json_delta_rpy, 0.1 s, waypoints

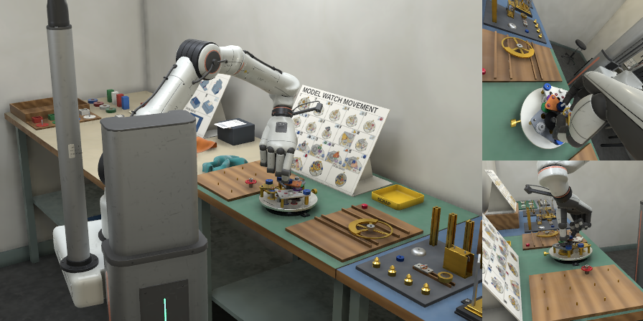R 235 -527 82, -1 0 -100, -86 50 1, 14, tips 24 43 154, 24 95 158, 9 62 105, -14 57 94, -30 55 84. Base. Camera -1591 372 872, 87 -36 -34, -38 -92 0

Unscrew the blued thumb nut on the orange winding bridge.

{"arm": {"position": {"x": -14.7, "y": -18.9, "z": -0.9}, "rotation": {"roll": -0.1, "pitch": -0.2, "yaw": 0.6}, "grip": 0.08, "thumb": {"thumb_x": 0.1, "thumb_y": 0.1, "thumb_z": 0.0}, "index": {"index_x": 2.0, "index_y": -11.0, "index_z": -3.0}, "middle": {"middle_x": 0.0, "middle_y": 0.0, "middle_z": 0.1}, "little": {"little_x": -0.5, "little_y": 0.2, "little_z": -0.3}}, "base": {"forward": 0.0, "left": -0.1, "turn_left": 0.0}}
